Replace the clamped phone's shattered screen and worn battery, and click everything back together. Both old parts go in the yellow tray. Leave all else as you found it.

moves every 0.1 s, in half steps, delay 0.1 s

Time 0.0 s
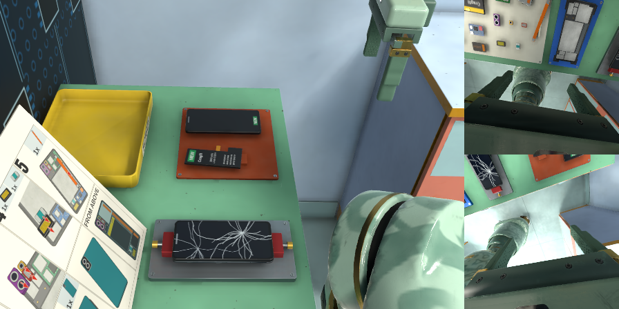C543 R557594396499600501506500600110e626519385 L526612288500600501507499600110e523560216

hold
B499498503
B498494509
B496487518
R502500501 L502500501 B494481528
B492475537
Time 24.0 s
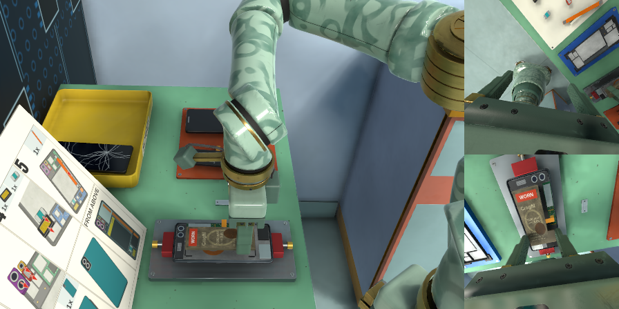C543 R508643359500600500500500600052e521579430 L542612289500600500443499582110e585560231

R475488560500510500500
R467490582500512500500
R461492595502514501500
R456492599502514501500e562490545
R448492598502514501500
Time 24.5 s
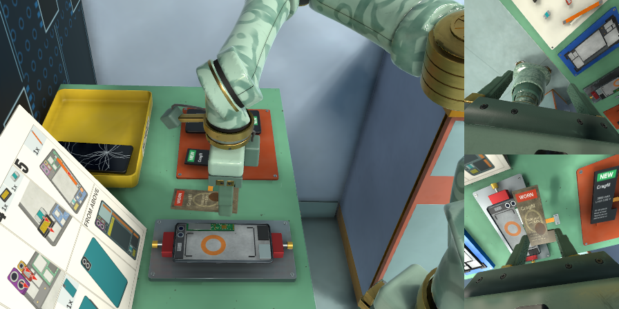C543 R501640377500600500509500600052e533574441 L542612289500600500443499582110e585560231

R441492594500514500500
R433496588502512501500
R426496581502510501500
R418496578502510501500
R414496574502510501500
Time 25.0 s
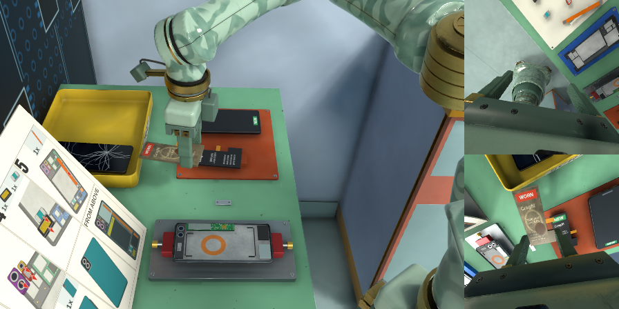C543 R487638399500600500520500598052e541573445 L542612289499600500443499582110e585560231

R412498570502508501500
R412498567502508501500
R410498568503508503500
R410498568502508504500
R416500562500510503500
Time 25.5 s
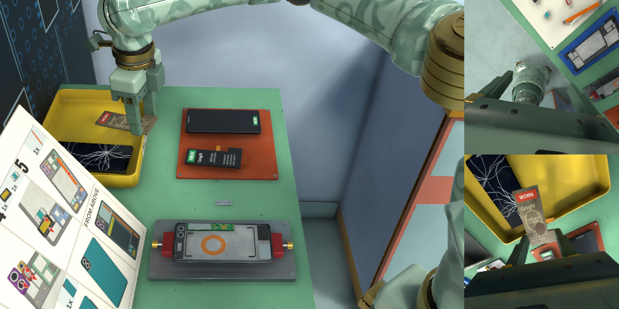C543 R462638421501600500529500596052e531575439 L542612289499600500443499582110e585560231

R425506554502508501500
R448528537503504503500
R473548516503502503500
R490556505
R497552500
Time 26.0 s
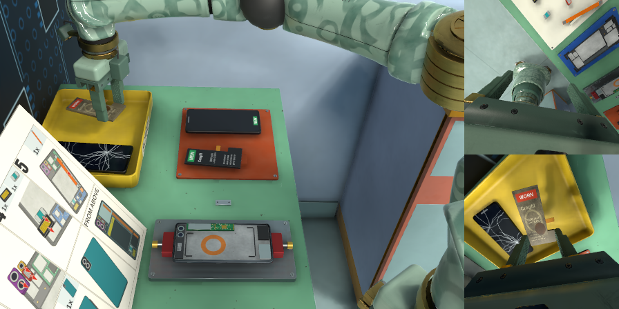C543 R446644433500600500534500594052e518580426 L542612289499600500443499582110e585560231

R500540497
R501526498e497500495
R501512498e495498496
R500502500500500500511
hold
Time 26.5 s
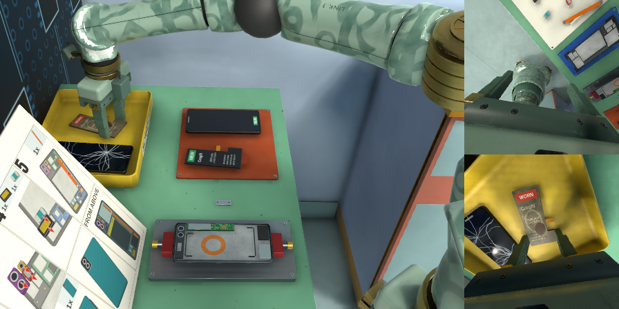C543 R445653433500600500534500594052e516582424 L542612289499600500443499582110e585560231

hold
R501500498
hold
hold
hold
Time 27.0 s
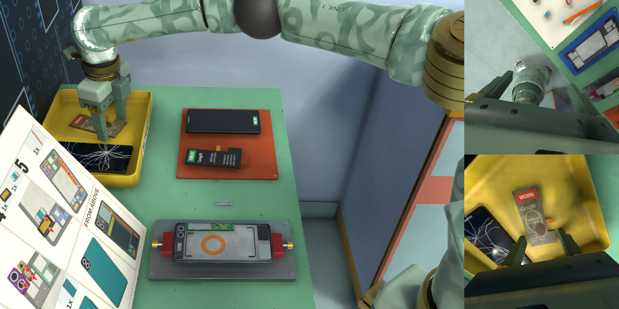C543 R445653433500600500534500594063e516583424 L542612289500600500443499582110e585560231

R500488500
R502474501
R503452500
R507438498
R528442489500498500500
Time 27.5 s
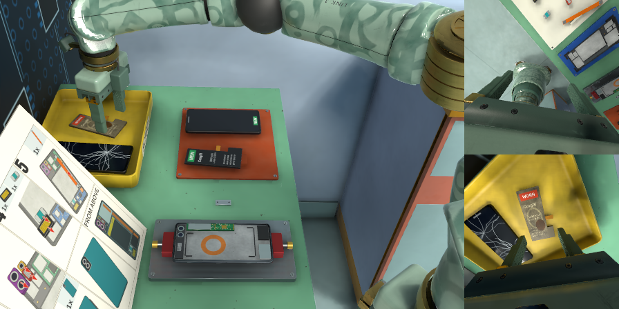C543 R446646433500600500534500594063e517581425 L542612289500600500443500582110e585560231

R554458480500494500500
R580478471500490500500
R596494461498488499500
R603502459498486499500
R604502457497486497500e576488546
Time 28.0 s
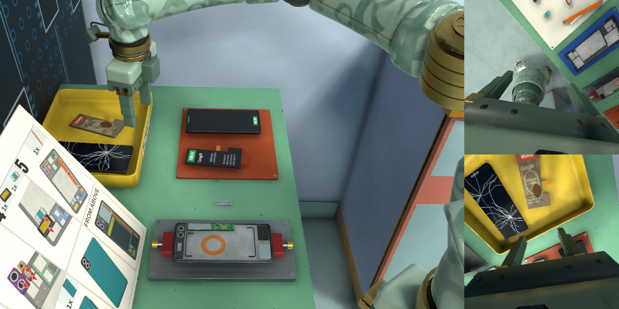C543 R463639426499600501527500596063e532575440 L542612290500600500443500582110e585560231

R606502459498488496500e568494537
R606502459498488496500
R604502457498486499500
R602504460498488499500
R592508466497490497500e557492517
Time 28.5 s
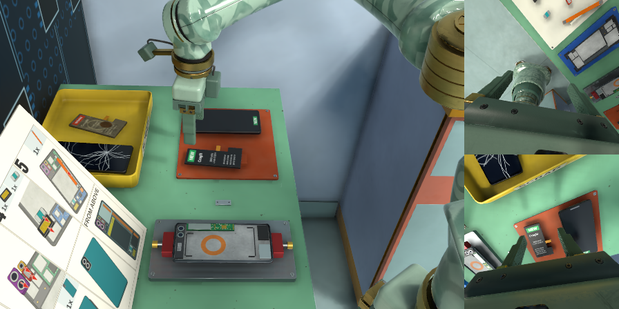C543 R490639415498600501515499599063e551572450 L542612289500600500443500582110e585560231

R580514474498492496500e545498512
R554516483
R532514490498498499500
R515508497
hold
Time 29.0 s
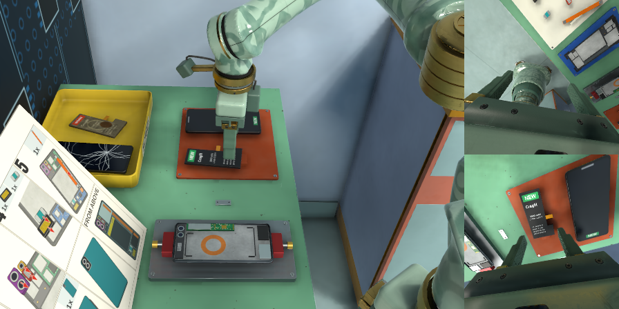C543 R505642410499600500510500599063e561571453 L542612289500600500443500582110e585560231

R503500500
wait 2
R502508501
R502518501
R500528503
R500532503501498498500
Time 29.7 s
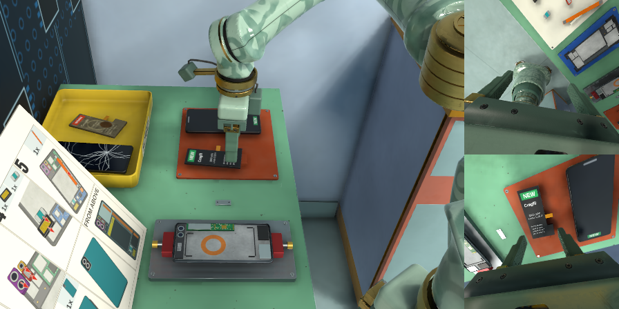C543 R505644410500600500510500599063e562571453 L542612289500600500443499582110e585560231

R502528501
R500520500500500500500
R500510500
hold
hold
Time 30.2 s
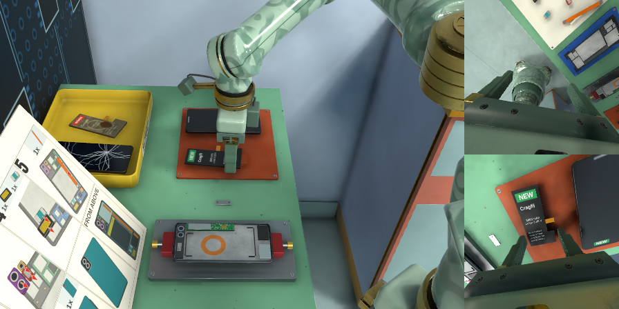C543 R505651411501600500510500600063e559572452 L542612289500600500443499582110e585560231

R501498498500500500495
hold
R502500501
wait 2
R500498500
R500498500500500500495
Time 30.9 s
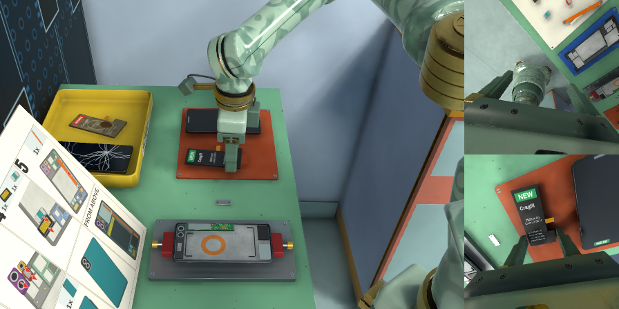C543 R505651411500600500510500600058e559571452 L542612289500600500443499582110e585560231

hold
R501500498500500500495
hold
R500500500500500500495
hold
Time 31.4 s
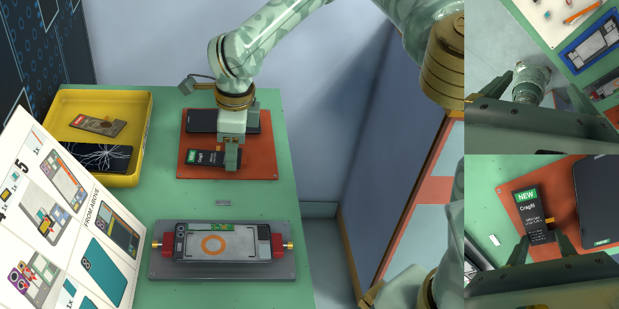C543 R505651411500600500510500600052e559571452 L542612289500600500443499582110e585560231

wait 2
R502490501e504504501
R501480498e509504502
R503468487
R503462471500498500500
R504472446
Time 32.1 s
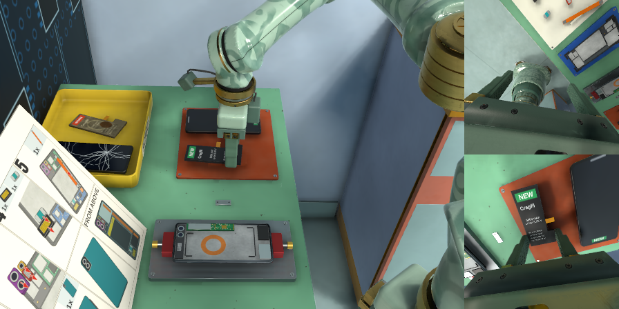C543 R505647410500600500510500600052e560572452 L542612290500600500443500582110e585561231

R506488421500496500500
R507496406500494500500
R508498401500494500500
R508498401500494500500
R508496401500494500500
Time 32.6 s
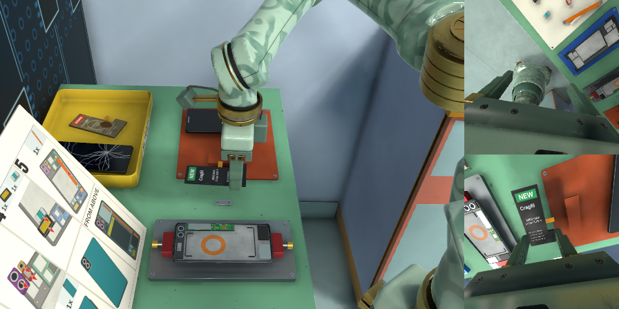C543 R506643389500600501506499600052e546572447 L542612289500600500443500582110e585560231

R508496401
R507498406500496500500
R505502420500494500500
R505506439
R504512464e471506470
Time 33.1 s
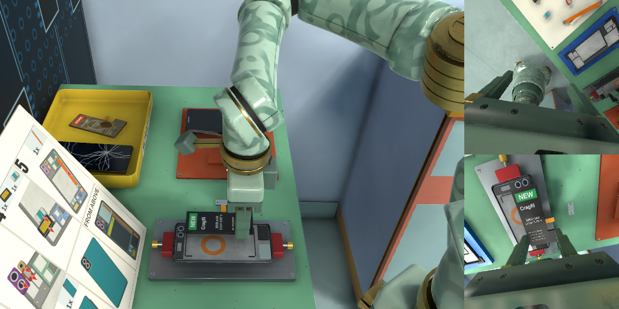C543 R508643364501600501501499600052e524578433 L542612289500600500443500582110e585560231

R502516486
R500510497
hold
hold
hold
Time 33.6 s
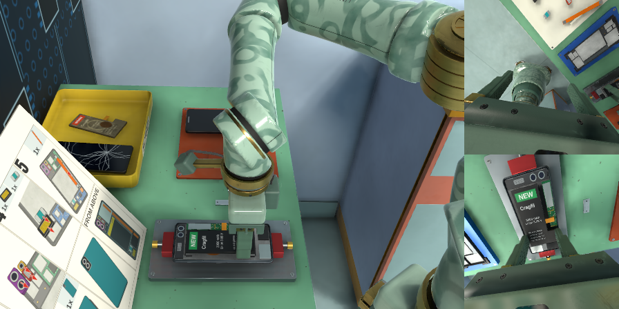C543 R508646359501600501501499600052e520580429 L542612289500600500443499582110e585560231

hold
R501504498497498500500
R501506498
R502508501499500502500
R502506501
hold
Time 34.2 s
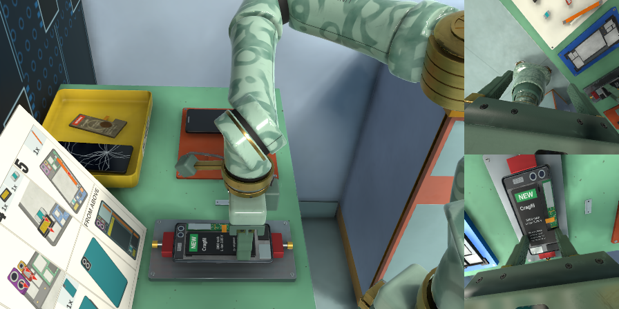C543 R509648359501600500500500600052e520580430 L542612289500600500443499582110e585560231

R500502500500500500510
R500502500500500500508
hold
hold
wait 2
R500494500
